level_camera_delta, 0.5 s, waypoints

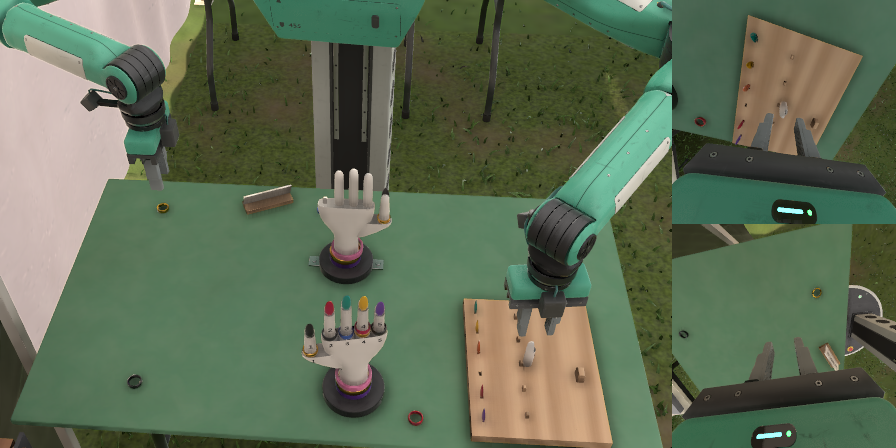R -309 916 1016, 1 100 1, 8 -1 100, 31. L 300 984 743, 1 100 0, 100 -1 4, 32. Base. Camera 1094, 0 71 70, 100 1 0

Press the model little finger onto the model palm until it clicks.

R500500500 L500556498 B500500500
